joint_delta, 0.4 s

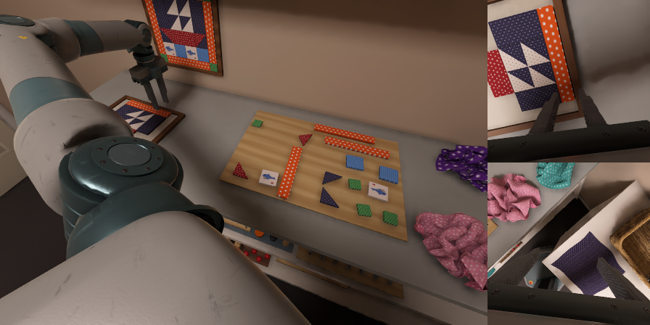R joints 105 68 -80 123 -72 106 -103, 452 -365 275, 0 0 -100, -32 -95 0, 128. L joints 63 101 -81 71 101 -75 81, 290 864 63, 0 0 -100, 93 37 0, 43. Torso joints 661. Base. Head 52 50. Camera 99 62 582, 39 51 -77, 79 -61 0

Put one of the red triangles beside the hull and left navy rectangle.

L497466564663439463504509 B500500500 E500500
